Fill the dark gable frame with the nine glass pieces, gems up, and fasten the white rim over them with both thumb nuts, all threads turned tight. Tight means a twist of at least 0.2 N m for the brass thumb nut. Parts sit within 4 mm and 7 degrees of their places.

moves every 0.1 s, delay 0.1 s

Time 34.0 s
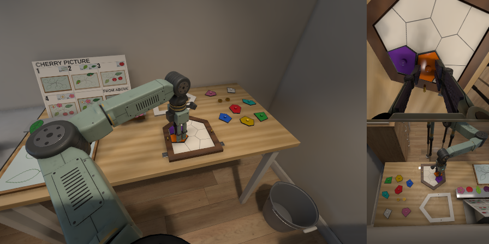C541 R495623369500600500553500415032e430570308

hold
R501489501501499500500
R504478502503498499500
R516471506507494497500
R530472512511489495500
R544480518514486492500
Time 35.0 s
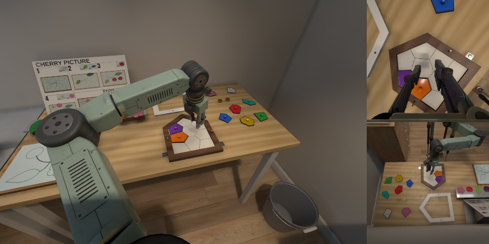C541 R518610379510595528574511434032e436564313

R554501522517484484500
R554503521515486484500
R548506519513488486500
R534512513510492490500
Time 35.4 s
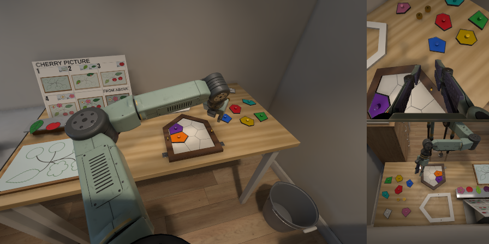C541 R540610388520583552589507455032e445569321

R520516508507495493500
R508514504504497496500
R503510501
R501505500501500499500
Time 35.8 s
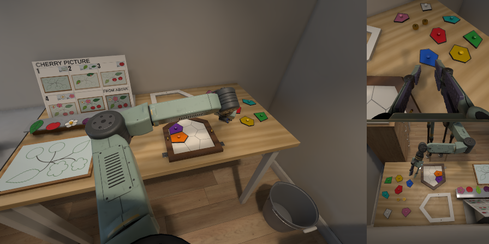C541 R550615392523575562593501464032e451575324

hold
hold
hold
R502500506495500502500
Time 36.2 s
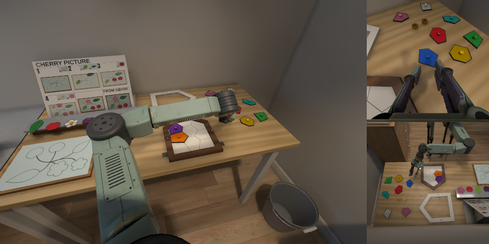C541 R550617392524574563593500464032e450576324

R504501512490500504500
R506501516485500506500
R506501517481499507500
R507500518478500508500
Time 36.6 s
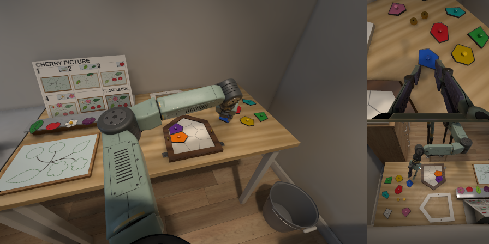C541 R552617397519584550593500464032e457574327

R508501519475500509500
R508503518477500509500
R507505516479500509500
R504510512483500507500
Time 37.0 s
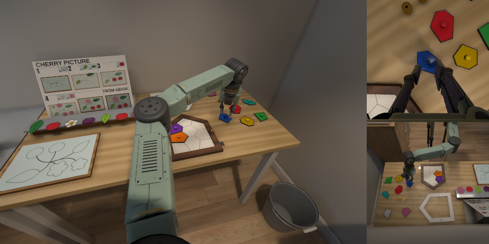C541 R555618404508598519593500464032e480570334

R503515509486499506500
R500517505491499505500
R500515502496500503475
R499510501
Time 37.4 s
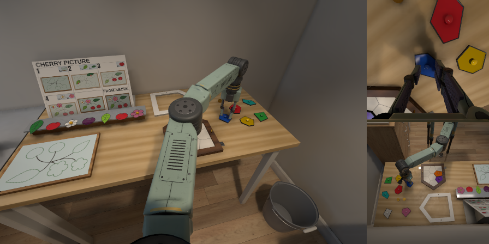C541 R557624407500600500593500464032e503571335

R499504501
hold
hold
hold
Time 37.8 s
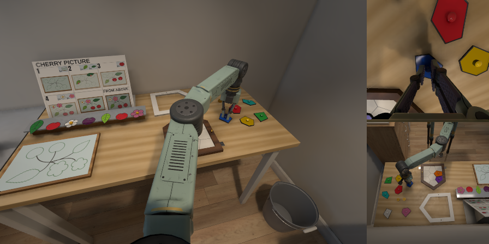C541 R557625407500600500593500464013e503572335

hold
hold
R500490500500501500500
R498479500500504500500
R490471497500513499500
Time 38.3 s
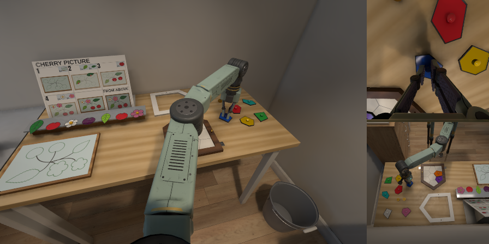C541 R556623407500600500593500463013e503572335

R479473495500521500500
R470479493500526500500
R467488492499527500500
R465495491499529500500
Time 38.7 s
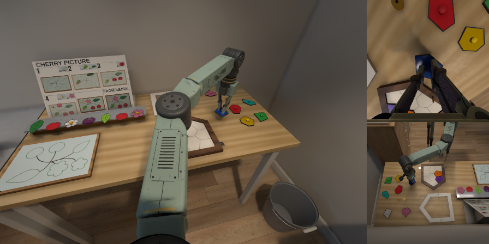C541 R547613405500600501577501437013e495566335

R467499492499529500500
R468500492499529500500
R468500492499529500500
R468500492500529500500
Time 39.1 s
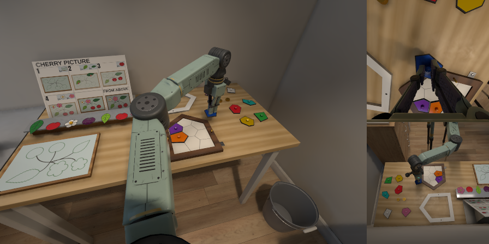C541 R534612402500600500545500410013e478566333

R468500492500529500500
R467500492500529500500
R466500492499529500500
R464501491499529501500
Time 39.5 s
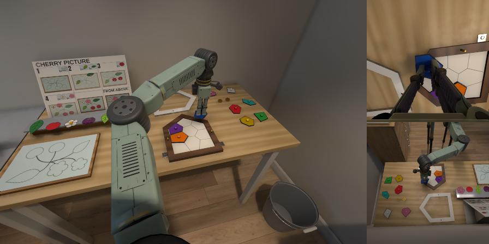C541 R520612398501600501504501400013e465567330

R465504491500528501500
R471512493500524500500e475511489
R478519495500519500500e481514492
R488519497499511500500e490512496
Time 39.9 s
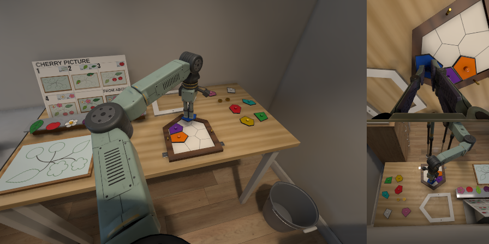C541 R507615395500600501468501405013e453568325

R496514499e496507498
R500508499e500506501
R501503500e500501500
Re500499500
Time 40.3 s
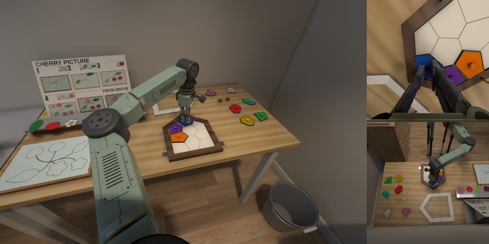C541 R505621394500600500462500408013e450573324

hold
hold
hold
R499501500
R499502499
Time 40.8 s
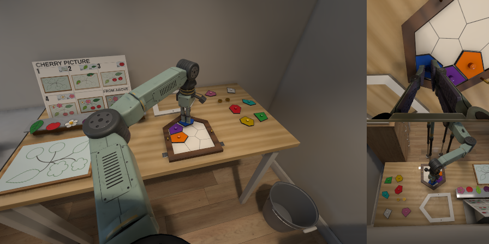C541 R505621395500600500462500408013e450573324

R499503499
R500502500
R500502501
R499503501
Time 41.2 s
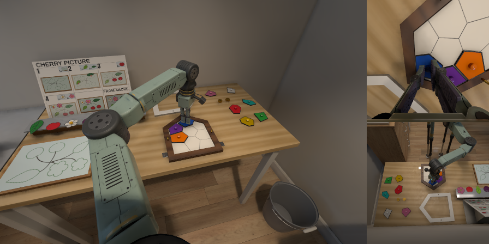C541 R505622394500600500462500408013e450573324

R497503501
R496503502
R497501502
R498501501
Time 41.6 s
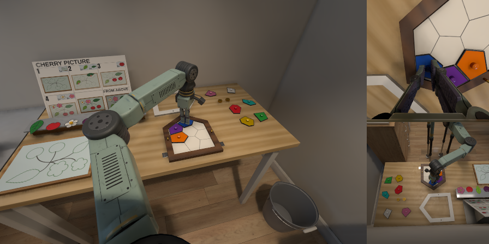C541 R504623395500600500462500408013e450574324

hold
hold
R500501501
R500501501500500501519
hold
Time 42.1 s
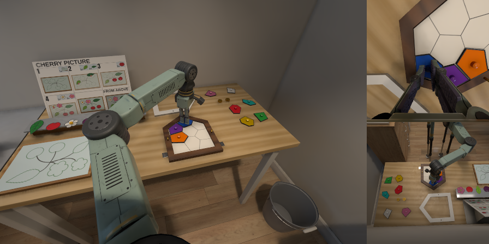C541 R504623395500600500462500408013e450574324

hold
hold
hold
hold
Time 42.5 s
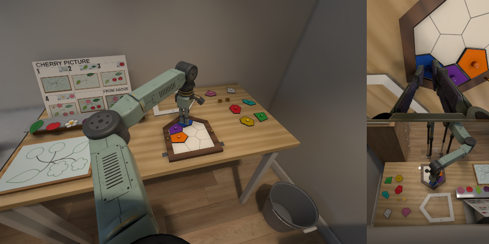C541 R503623395500600500462500408021e450574324

hold
hold
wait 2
R500491500
R498483499
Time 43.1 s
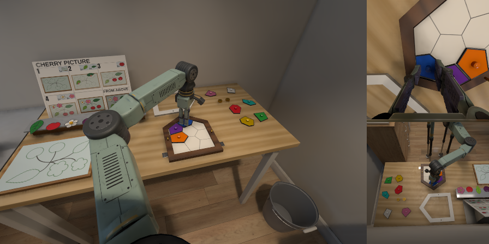C541 R503623395500600500462500408032e450574324

R492478492
R483480483
R475490475
R473502473
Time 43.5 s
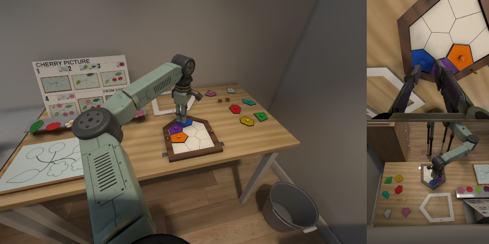C541 R499615391500600501462500408032e446570321

R479514480
R489520489
R496519496
R499513499499500500475
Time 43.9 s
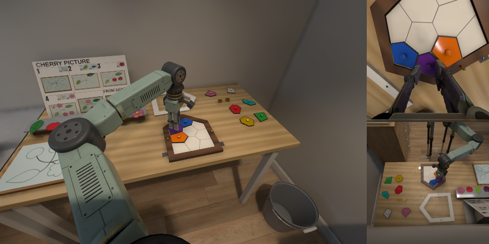C541 R492621384500600501462500408032e436573314

R500506500
hold
hold
hold
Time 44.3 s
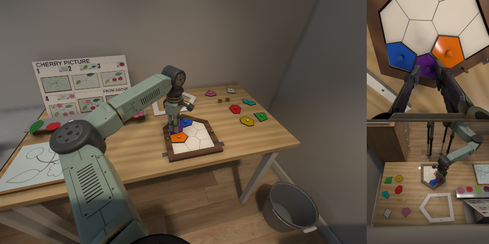C541 R492623383500600500462500408032e436574314

hold
hold
hold
hold
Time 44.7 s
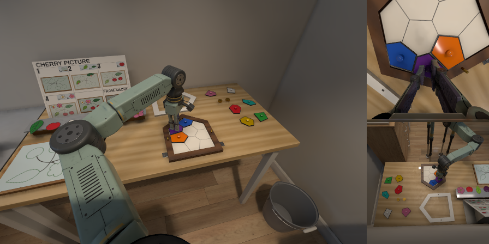C541 R492623384500600500462500408013e436574314

hold
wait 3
R499501499
R498501499500501500500
hold
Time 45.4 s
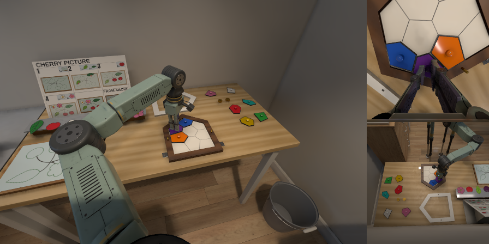C541 R491623383500600500462500408013e436574314

hold
R499501500500500500519
hold
hold
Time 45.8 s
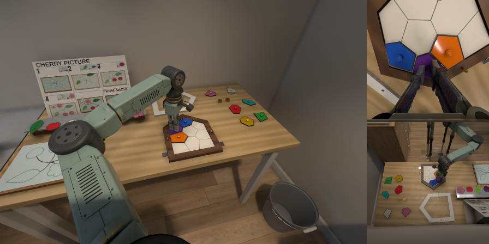C541 R491623383500600500461500408015e435574313

hold
hold
hold
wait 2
R500491500
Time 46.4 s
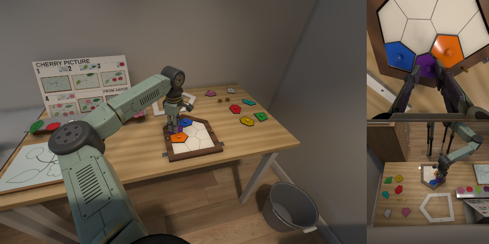C541 R491623383500600500461500408032e435575313

R502483502
R509478508
R517481516
R526490524
